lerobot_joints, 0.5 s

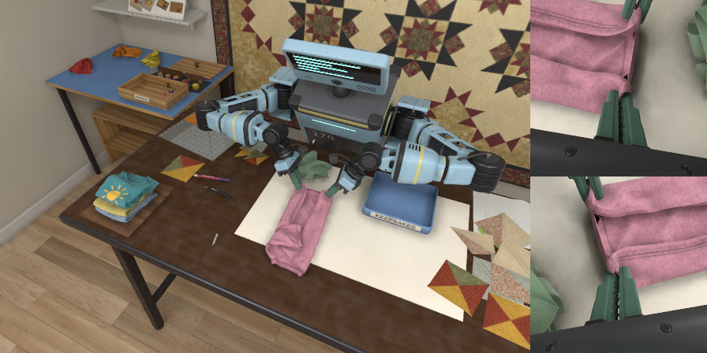R joints 122 39 -82 127 -91 66 -5, 413 -28 44, 11 51 -85, 99 4 15, 4. L joints 136 49 -96 135 -88 57 2, 399 81 43, 16 -49 -86, -99 -11 -12, 3. Torso joints 347. Base. Camera 1247 284 900, -65 -35 -68, -46 89 -1
{"right_j1.pos": 121.7, "right_j2.pos": 38.8, "right_j3.pos": -81.9, "right_j4.pos": 126.9, "right_j5.pos": -90.7, "right_j6.pos": 65.8, "right_j7.pos": -5.0, "right_grip.pos": 3, "left_j1.pos": 135.5, "left_j2.pos": 49.3, "left_j3.pos": -96.2, "left_j4.pos": 134.6, "left_j5.pos": -87.6, "left_j6.pos": 57.0, "left_j7.pos": 1.7, "left_grip.pos": 3, "t1.pos": 346.6, "forward.pos": 0.0, "left.pos": 0.0, "turn_left.pos": 0.0}

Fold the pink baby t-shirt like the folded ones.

{"right_j1.pos": 126.1, "right_j2.pos": 38.6, "right_j3.pos": -77.8, "right_j4.pos": 127.2, "right_j5.pos": -88.4, "right_j6.pos": 68.5, "right_j7.pos": -3.3, "right_grip.pos": 0, "left_j1.pos": 140.2, "left_j2.pos": 49.2, "left_j3.pos": -91.6, "left_j4.pos": 134.3, "left_j5.pos": -84.4, "left_j6.pos": 60.9, "left_j7.pos": 3.0, "left_grip.pos": 0, "t1.pos": 346.7, "forward.pos": -0.1, "left.pos": 0.1, "turn_left.pos": 0.0}
